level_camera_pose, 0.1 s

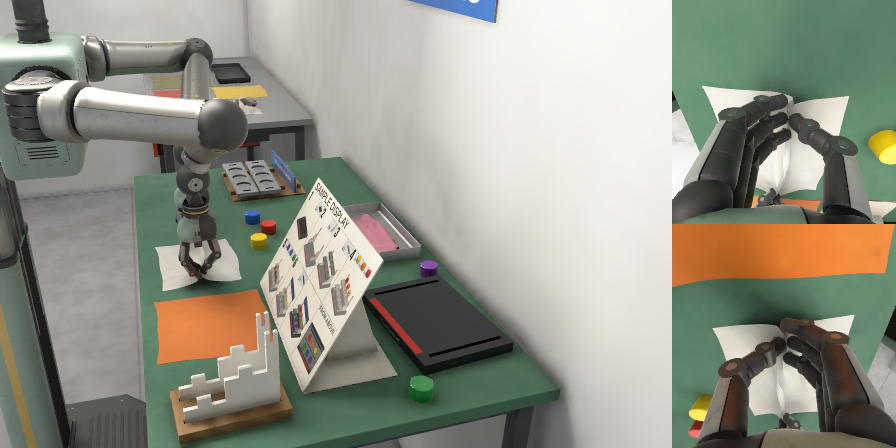R -324 758 1345, -1 100 0, -96 -1 -29, 0, tips 0 -7 143, 23 6 146, 0 11 146, -23 4 145. L -377 759 1538, -2 100 -1, 96 2 29, 0, tips 0 14 143, 23 -5 145, 0 -3 147, -23 4 145. Base. Camera 1617, 0 43 90, 100 -1 0
R419690586499600500404499471000t500500500i500500500m500500500r500500500 L406690634498600499596502529000t500500500i500500500m500500500r500500500 B500500500

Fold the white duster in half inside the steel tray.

R419688586499600500404499471000t500501499i500499500m500496499 L406688634499600499596501529000t500498499i500499500m500504498
